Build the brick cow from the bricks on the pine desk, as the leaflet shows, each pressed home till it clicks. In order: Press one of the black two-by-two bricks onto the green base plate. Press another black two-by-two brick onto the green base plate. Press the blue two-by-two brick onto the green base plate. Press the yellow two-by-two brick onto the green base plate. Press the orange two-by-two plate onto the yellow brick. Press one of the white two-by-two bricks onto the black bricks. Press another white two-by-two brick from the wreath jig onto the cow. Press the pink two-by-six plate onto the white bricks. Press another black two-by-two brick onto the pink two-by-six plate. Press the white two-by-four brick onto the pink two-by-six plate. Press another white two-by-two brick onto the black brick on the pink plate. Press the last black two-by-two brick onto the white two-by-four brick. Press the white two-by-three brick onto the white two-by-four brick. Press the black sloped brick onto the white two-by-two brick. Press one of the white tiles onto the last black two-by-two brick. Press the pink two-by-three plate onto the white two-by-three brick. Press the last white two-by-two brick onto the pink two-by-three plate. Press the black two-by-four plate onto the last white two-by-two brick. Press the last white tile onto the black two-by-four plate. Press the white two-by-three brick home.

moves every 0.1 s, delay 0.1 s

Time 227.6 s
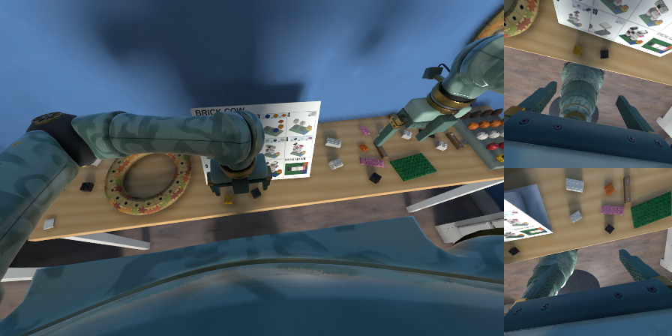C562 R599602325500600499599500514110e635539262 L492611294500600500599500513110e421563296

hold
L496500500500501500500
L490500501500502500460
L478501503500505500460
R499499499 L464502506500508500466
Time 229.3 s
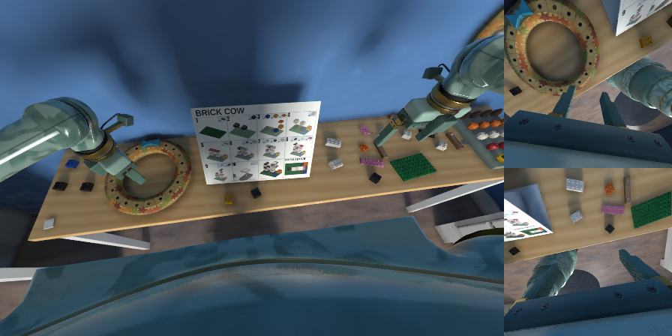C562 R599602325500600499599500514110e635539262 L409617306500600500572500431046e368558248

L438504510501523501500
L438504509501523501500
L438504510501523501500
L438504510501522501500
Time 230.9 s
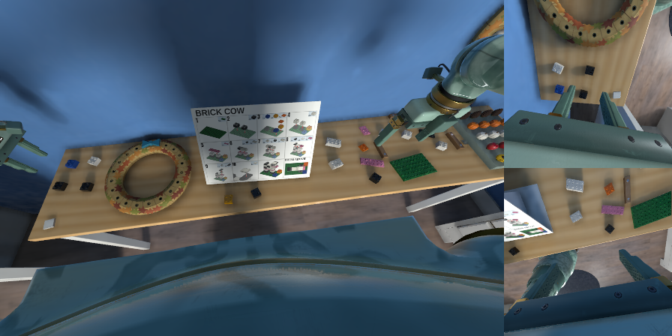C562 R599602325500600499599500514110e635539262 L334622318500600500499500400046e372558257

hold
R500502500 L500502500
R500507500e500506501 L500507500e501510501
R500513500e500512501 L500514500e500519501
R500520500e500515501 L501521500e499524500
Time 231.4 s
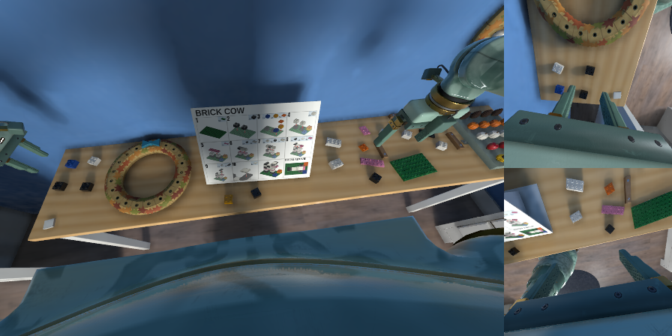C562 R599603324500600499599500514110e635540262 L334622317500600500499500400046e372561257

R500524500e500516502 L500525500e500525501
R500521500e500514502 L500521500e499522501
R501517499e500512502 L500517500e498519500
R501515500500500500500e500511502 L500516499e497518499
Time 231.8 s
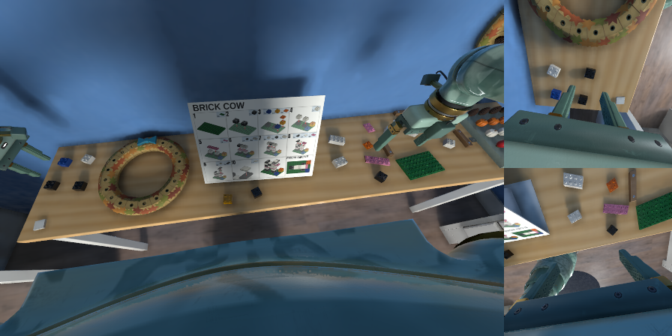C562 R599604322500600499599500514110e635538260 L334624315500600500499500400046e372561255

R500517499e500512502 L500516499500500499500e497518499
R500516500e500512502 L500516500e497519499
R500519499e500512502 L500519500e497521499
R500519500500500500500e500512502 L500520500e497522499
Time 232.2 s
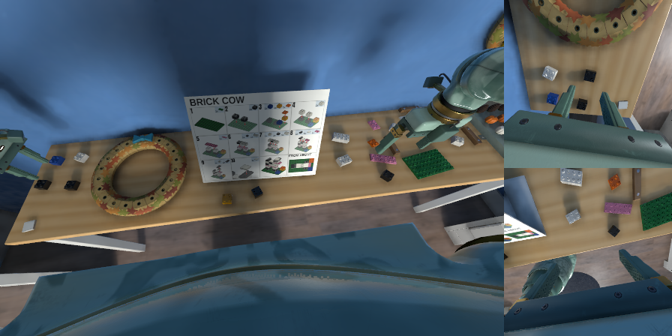C562 R600604319500600499599500514110e636536258 L335624313500600500499500400046e371563251

R500519500e500512502 L500520499e497522498
R500518499e500510502 L500517499e496519498
R500517500e500508503 L500517499e496518498
R500517500e499507503 L500518500e496519499
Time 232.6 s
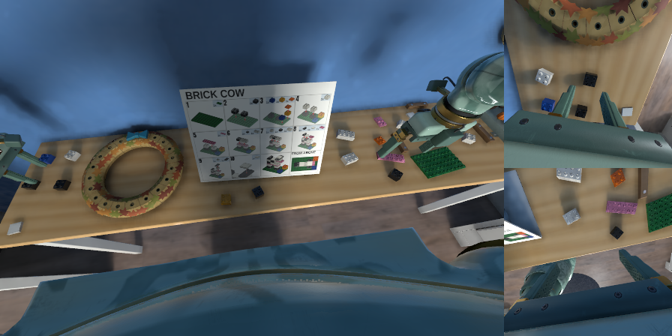C562 R600604316500600499599500514110e636532256 L335624309500600500499500400046e370563247

R500519499e499506503 L500519500e496520498
R500519499e498504503 L500518500e496520497
R500515499e497499503 L500515499e495518497
R500508500e497494503 L500509499e495513496
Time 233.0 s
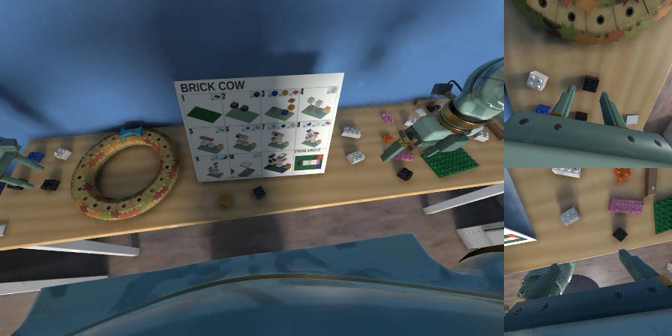C562 R601603313500600499599500514110e636526254 L336623306500600500499500400046e369562243

R500502500501500500500e497492502 Le497505498
L500499500
L500498499
hold
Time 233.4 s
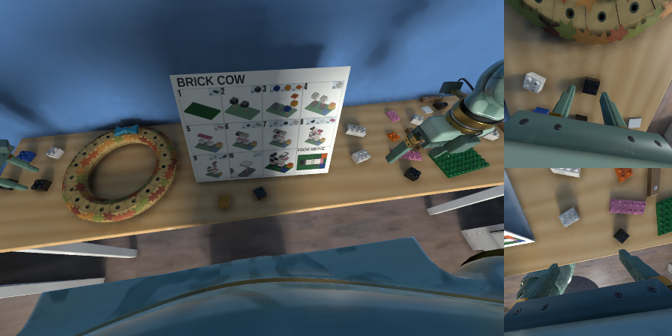C562 R601600311500600500599500514110e635519252 L336621304500600500499500400046e368560240

hold
L500506498
R500500499 L501511497500499501500
L501515497
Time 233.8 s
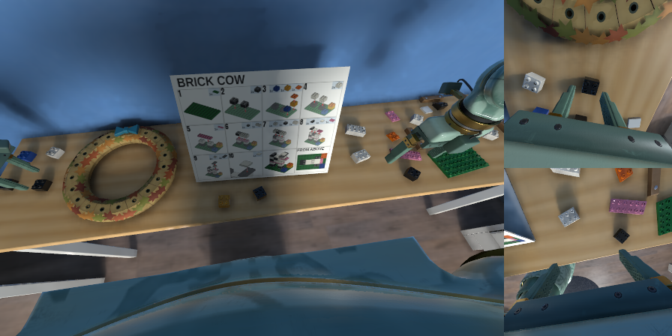C562 R601601311500600500599500514110e635519252 L336621304500600500499500400046e368561240

L500517498
L500514499
L501510500
L500505499
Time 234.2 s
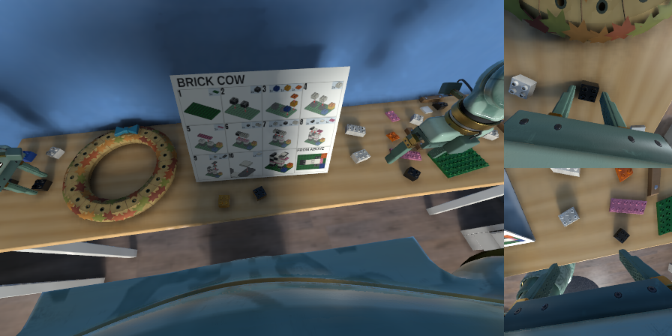C562 R601601311500600500599500514110e635519252 L336628303500600500500500400046e370564240

hold
hold
L500500500
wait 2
L500499500501500500460
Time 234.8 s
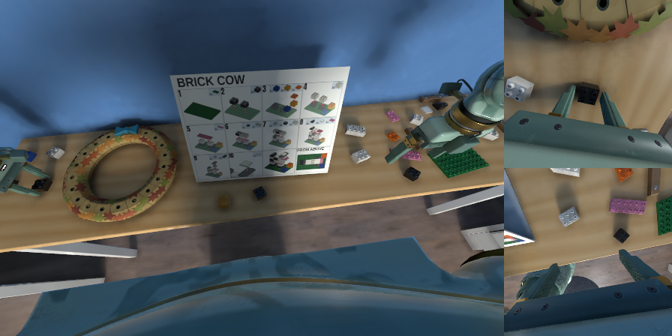C562 R601601311500600500599500514110e635519252 L336630303500600500500500400046e370564240

L500499500501500500460
L500500499500500500468
hold
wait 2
L500493500
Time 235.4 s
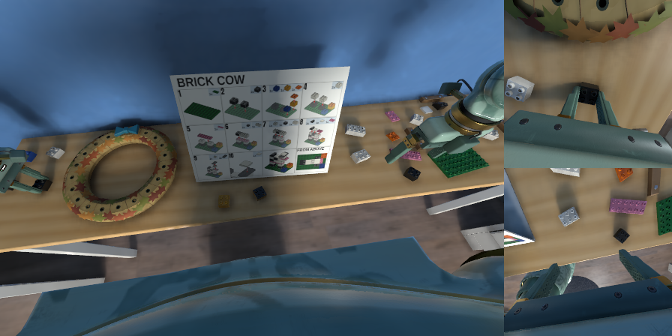C562 R601601311500600500599500514110e635519252 L336629303500600500500500400031e370564240

L501485500
L504474500500499500500
L509466500500498499500
L517465499500497499500
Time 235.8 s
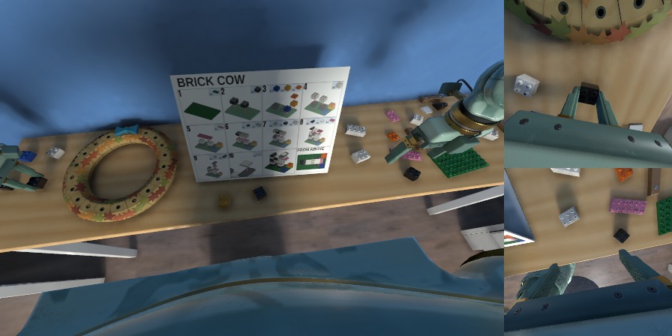C562 R601601311500600500599500514110e635519252 L337621303499600500501500400031e367559237

L526469499500497499500
L535476499500496499500
L543482500499495499500
L552488500499495499500
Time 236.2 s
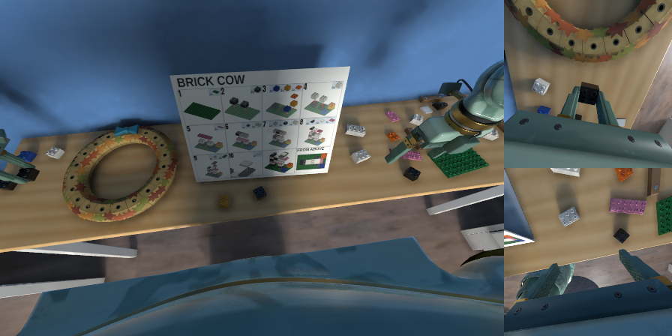C562 R601601311500600500599500514110e635519252 L349609303499600501507501400031e364553232

L559493500500494499500
L563497500500493499500
L564499500500493498500
L565500501499493498500
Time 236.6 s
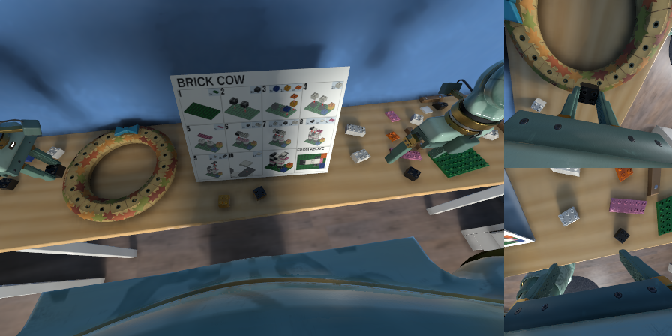C562 R601601311500600500599500514110e635519252 L374607303499600501516501401031e365553232

L565500500499492499500
L564499501500492499500
L564499501500492499500
L564500500500492499500
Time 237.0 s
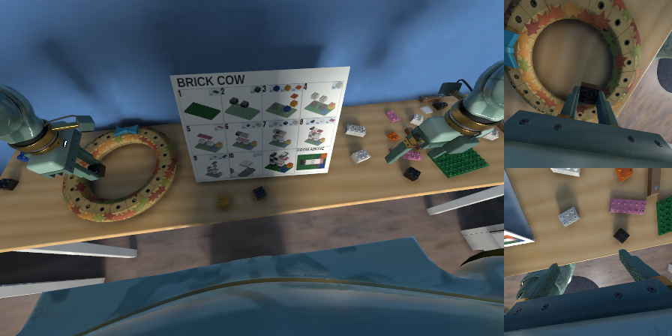C562 R601601311500600500599500514110e635519252 L398607304499600501526501403031e367558239

L564500500500492500500e520517536
L563499500500492500500e524516539
L563499500500492500500e527512542
L562500500500492499500e530508542
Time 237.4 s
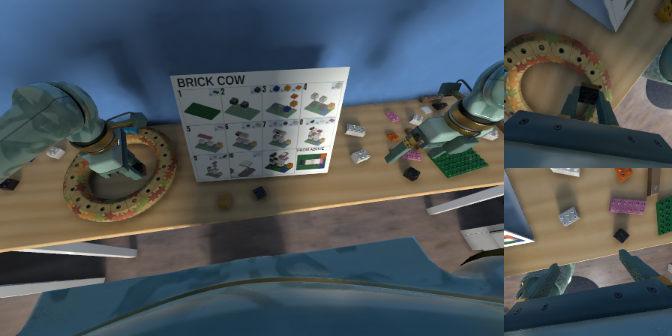C562 R601601311500600500599500514110e635519253 L429607305499600502539502408031e378566260

L562499500500492499500e535505543
L562499500500492499500e540503542
L562500500500492500500e544501541
L562500500500492500500e547499538
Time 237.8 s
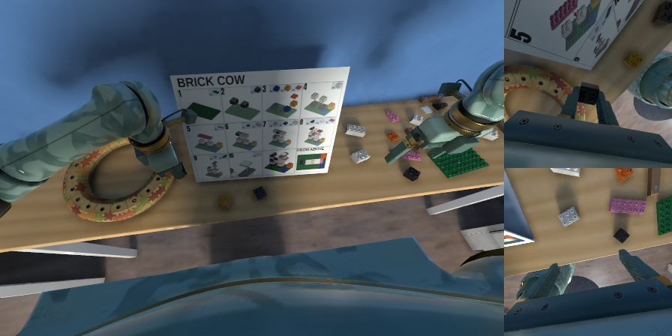C562 R601601311500600500599500514110e635519252 L456607305499600502549502413031e395567278

L563499500500492499500e551498533
L563499500500493499500e553498528
L562499500500494499500e555498523
L561500501500494499500e555499518
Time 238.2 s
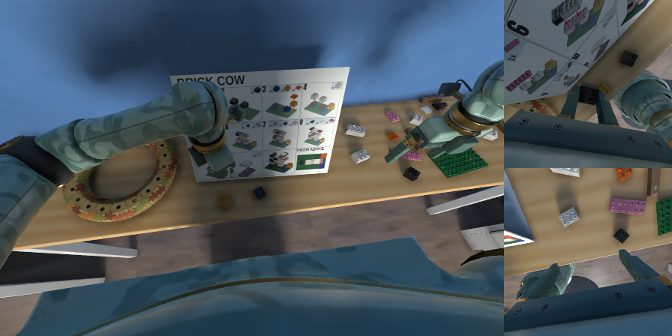C562 R601601311500600500599500514110e635519253 L483607305498600502558502419031e419565291

L558499501500494499500e554498512
L549499500501495499500e546499506
L539499500501497499500
L526500500500498499500
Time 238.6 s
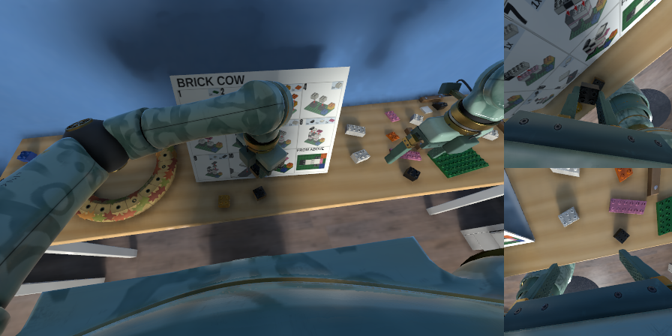C562 R601601311500600500599500514110e635519252 L504607306498600502564503423031e436564295

L515500501
L506500500
hold
L500500500
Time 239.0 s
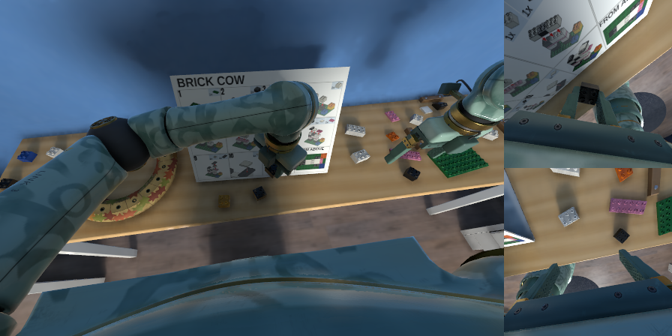C562 R601601311500600500599500514110e635519252 L512607306498600502565503424031e443564295

hold
hold
B501496498
B502490494
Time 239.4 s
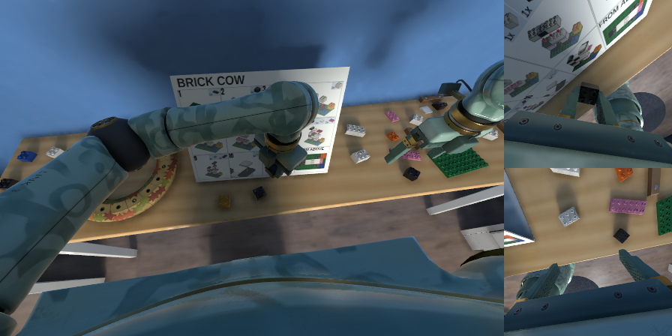C562 R601601311500600500599500514110e636519252 L512607306499600502565502424031e444564295

B504482490
B505475486
B506468483
B507462479
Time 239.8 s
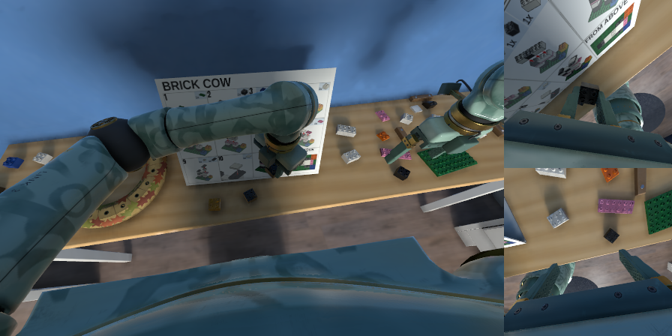C562 R601601311500600500599500514110e638519252 L512607306499600502565502424031e446564296

B509457476
B510452473
B510447471
B510444469
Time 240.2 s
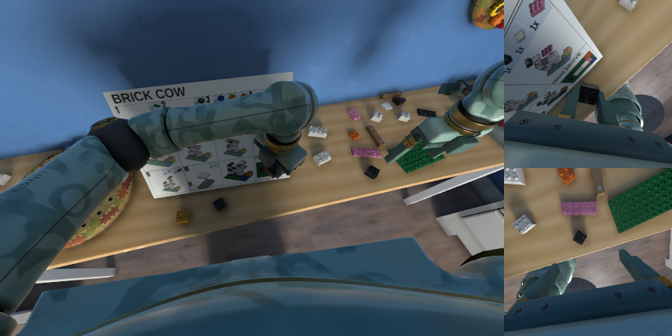C562 R601601311500600500599500514110e639519252 L512607306499600502565502424031e447564296

B510442467
B511440466
B511439466
B511440467
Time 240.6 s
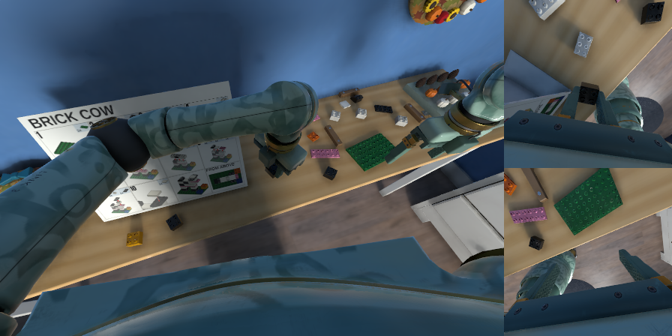C562 R601601311500600500599500514110e639519252 L512607306499600502565502424031e448564297

B511442468
B511444469
B510447470
B509451472
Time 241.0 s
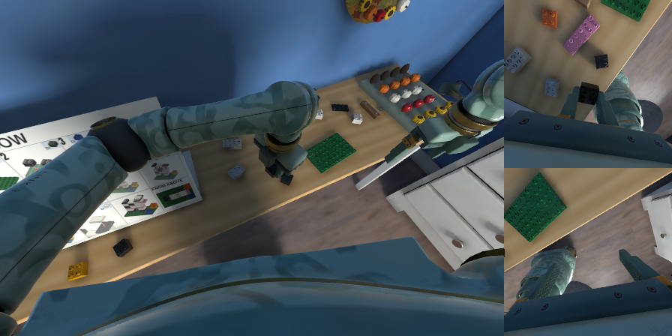C562 R601601311500600500599500514110e638519252 L512607306499600502565502424031e447564296

B508456475
B508461479
B507467482
B505474486
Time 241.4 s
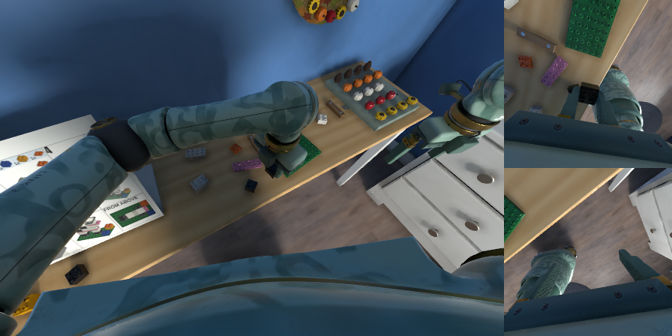C562 R601601311500600500599500514110e637519252 L512607306498600502565503424031e445564296

L499499499 B504482490
B502489494
hold
hold
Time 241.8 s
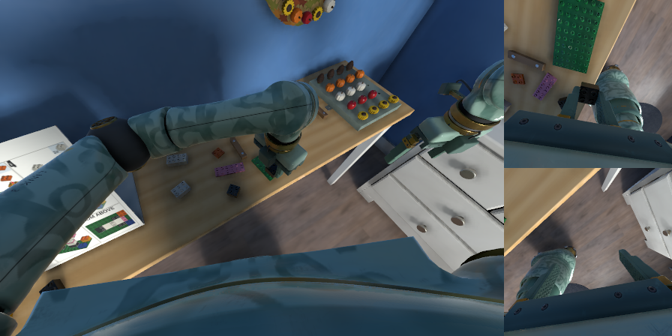C562 R601601311500600500599500514110e635519252 L512607306498600502565503424031e443564295

hold
hold
hold
L500503504
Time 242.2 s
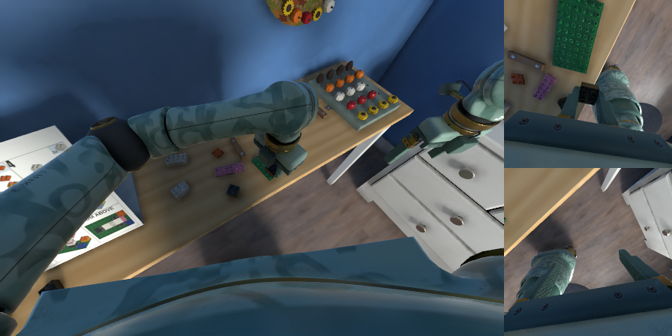C562 R601601311500600500599500514110e635519252 L512607306499600502565502424031e443564295

L500508511
L500515520
L500521527
L500522527501501499500
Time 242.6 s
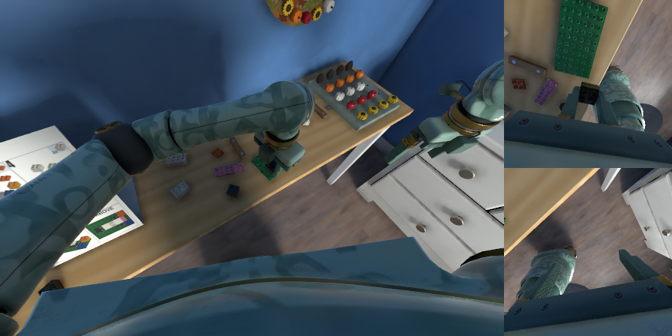C562 R601601311500600500599500514110e635519252 L512612312498600501565502424031e445568293

L500520523
L500517518
L500515513
L500513507
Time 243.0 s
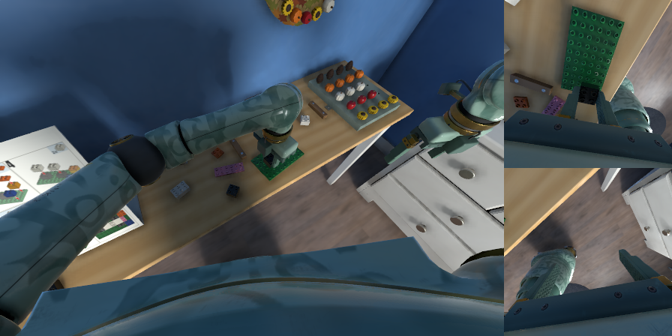C562 R601601311500600500599500514110e635519252 L512621322499600502564502423031e448572291

L500511503
L500507501
L500505500
hold
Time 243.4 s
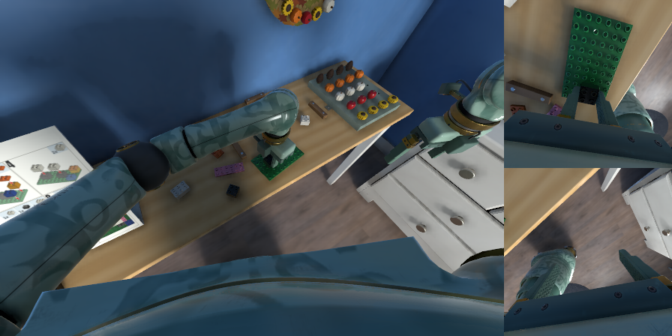C562 R601601311500600500599500514110e635519252 L512625323499600502564502423031e449573290

L500500499
hold
hold
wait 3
L496502500
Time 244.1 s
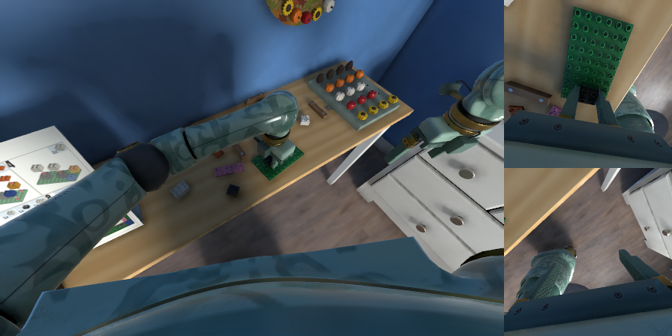C562 R601601311500600500599500514110e635519252 L512626323499600502564502423031e449574290

L494505500499501500500
L495505500
L499504500
L500503500
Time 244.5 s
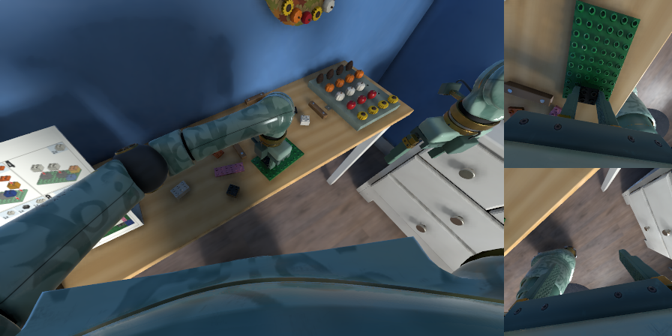C562 R601601311500600500599500514110e635519252 L510628323499600501564502423030e448575289

L500502499
hold
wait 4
L500504500
L500508500
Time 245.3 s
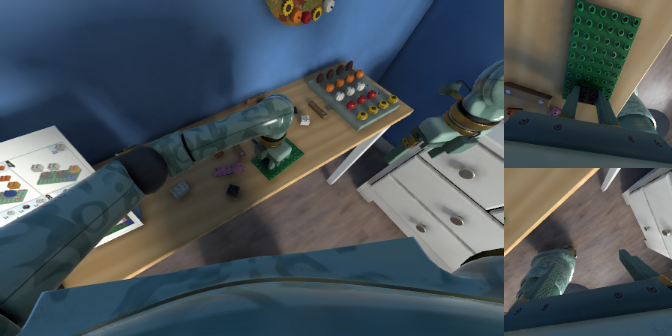C562 R601601311500600500599500514110e635519252 L510629323499600501564502423030e448575289

L500510500
L500510500
hold
hold
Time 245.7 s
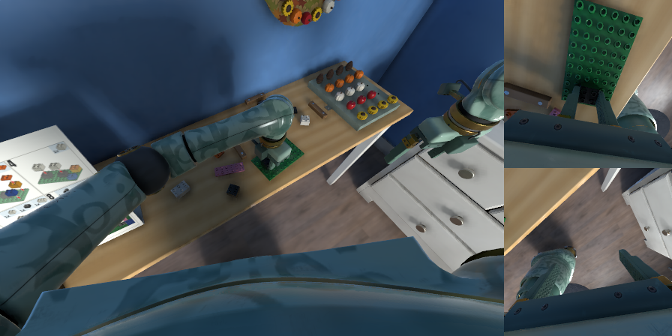C562 R601601311500600500599500514110e635519253 L511630324499600501563502423030e448575289

L500506500
L500502500
L500501500
hold
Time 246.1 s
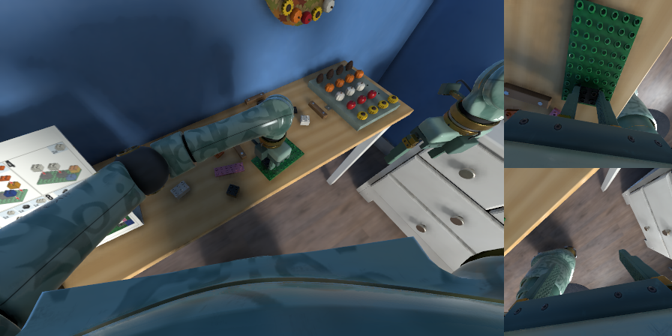C562 R601601311500600500599500514110e635519252 L510629323499600501563502423030e448575289

hold
L500501499500500500511
hold
hold
hold
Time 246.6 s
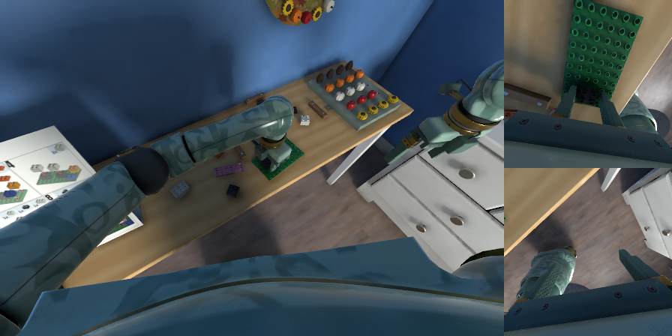C562 R601601311500600500599500514110e635519252 L510630323499600501563502423041e448575289

L499496500e501501499
L499490500
L499478499500500500505
L497464498500499501500
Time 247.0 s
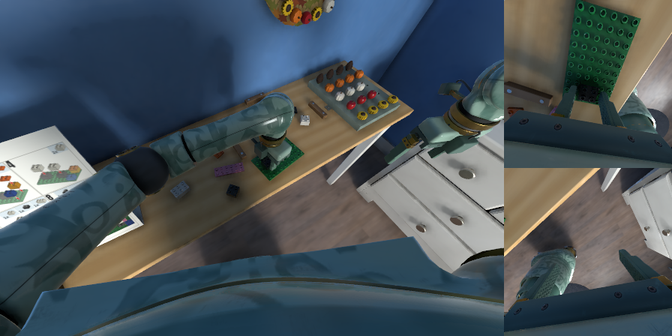C562 R601601311500600500599500514110e635519252 L510625323499600501564502423041e447574289

L490453496500496501500
L480447493500493500500
L468449489499489500500
L458455485499485500500
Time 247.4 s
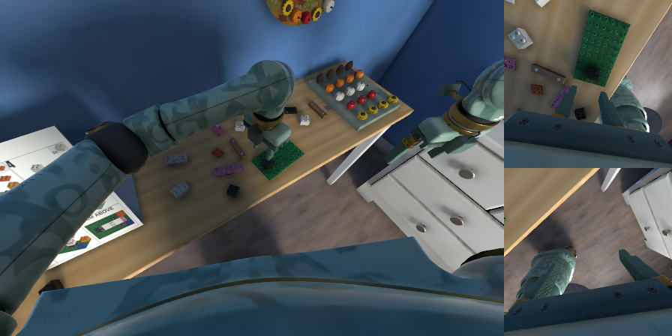C562 R601601311500600500599500514110e635519252 L502604320499600502571502430046e436561296

L451463482499482500500
L446471480498481501500e444470496
L443476480498480501500e443475489
L441479480499480500500e442477482
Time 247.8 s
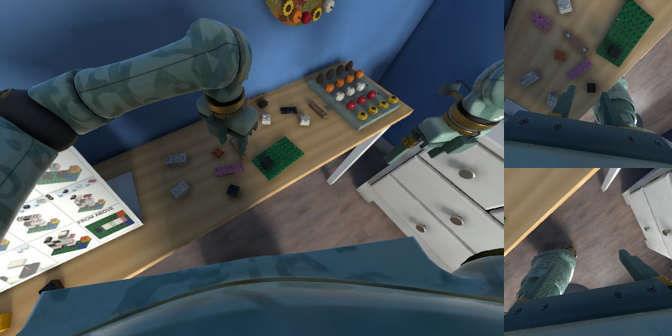C562 R601601311500600500599500514110e635519252 L480590312499600501588502452046e413549295

L440481480499481500500e442478475
L440483480498482501500e445479469
L440485481498483501500e447482463
L439486482499484500500e449486456
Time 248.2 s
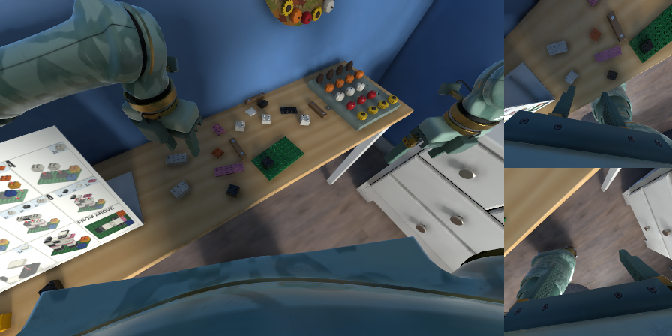C562 R601601311500600500599500514110e635519253 L458584305499600501596501474046e394542286

L438487482499484500500e453488450
L438488482499485500500e459490445
L439490482500487500500
L439493480500488501500
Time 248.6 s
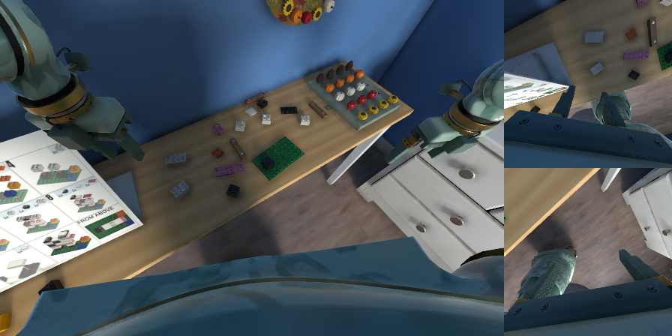C562 R601601311500600500599500514110e635519253 L429578296500600501600500498046e370537258

L439495478499488501500
L439497476499488500500
L441500472500488500500
L443503469500489500500
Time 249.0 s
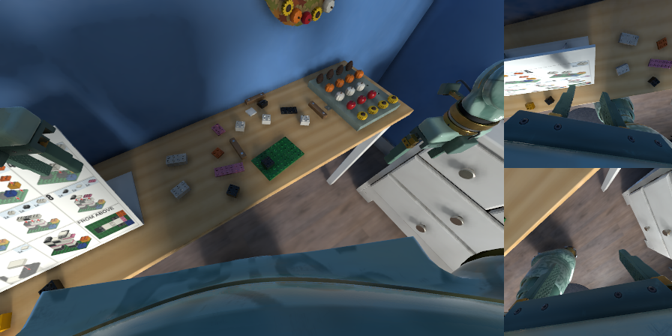C562 R601601311500600500599500514110e635519253 L403576286500600500599500515046e362534228

L444506467500490501500
L446508465500491501500
L448510463500493500500e513494440
L448511463500494500500e516497449
